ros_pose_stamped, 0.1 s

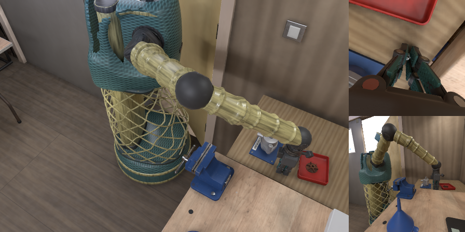R 760 -492 19, 1 0 -100, -12 -99 0, 8. Base. Camera 468 -1265 1199, -15 62 -77, 97 23 0
pose: {position: {x: 0.7604, y: -0.4918, z: 0.0189}, orientation: {x: -0.998, y: 0.059, z: -0.003, w: 0.002}}
gripper: {position: 0.0079}
base: {forward: 0.0000, left: 0.0000, turn_left: 0.000}

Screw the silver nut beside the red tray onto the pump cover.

pose: {position: {x: 0.7604, y: -0.4914, z: 0.0312}, orientation: {x: -0.999, y: 0.041, z: -0.002, w: 0.002}}
gripper: {position: 0.0001}
